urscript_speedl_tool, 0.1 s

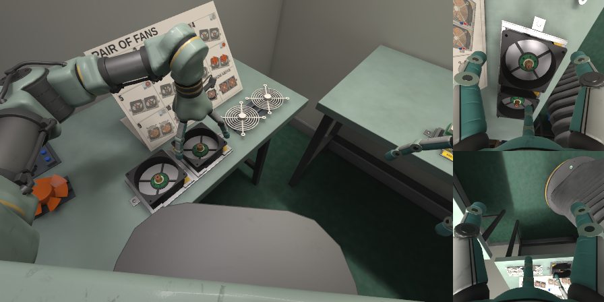R 376 347 169, 0 100 0, -99 0 -15, 142, tips 0 -82 147, 71 41 147, -71 41 147. L -82 456 378, -1 100 -2, 100 1 0, 142, tips 0 81 146, 71 -40 147, -71 -41 147. Base. Camera 541, 0 82 58, 100 0 0

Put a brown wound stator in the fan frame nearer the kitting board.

speedl(in_tool([0.000, 0.000, 0.000, 0.00, 0.00, 0.00]), a=5) # right
rq_move(0) # right
set_thumb([0.000, 0.000, 0.000]) # right
set_index([0.000, 0.000, 0.000]) # right
set_middle([0.000, 0.000, 0.000]) # right
speedl(in_tool([-0.022, -0.055, -0.062, 0.01, 0.00, 0.04]), a=5) # left
rq_move(35) # left
set_thumb([0.000, -0.043, -0.001]) # left
set_index([-0.037, 0.021, 0.004]) # left
set_middle([0.033, 0.024, 0.004]) # left
set_base([0.000, 0.000, 0.00])
